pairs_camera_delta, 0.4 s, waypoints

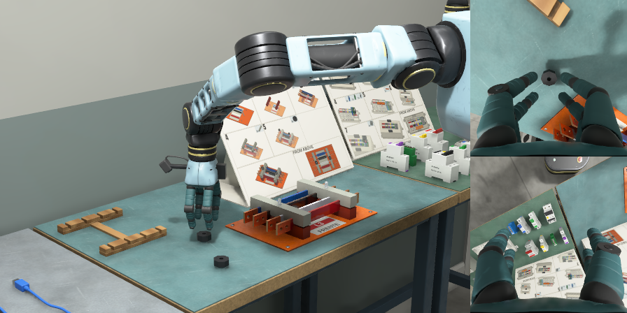R 549 -218 1948, 0 96 30, -94 10 -32, 112, tips 19 -66 131, 19 66 131, -19 66 131, -19 -66 131. L -67 131 1627, 0 96 30, 19 -29 94, 33, tips 18 25 131, 19 -24 131, -19 -25 131, -19 24 131. Base. Camera 1511, 0 -95 -30

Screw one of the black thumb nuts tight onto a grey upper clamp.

R: position x=+0 y=+0 z=+0 | L: position x=+1 y=+9 z=+4 rotation rx=+0.0 ry=+0.0 rz=+0.2 grip=-6 thumb thumb_x=+0 thumb_y=-4 thumb_z=+0 index index_x=+0 index_y=+5 index_z=+0 middle middle_x=+0 middle_y=+5 middle_z=+0 ring ring_x=+0 ring_y=-5 ring_z=+0 | base forward=+0 left=+0 turn_left=+0.0
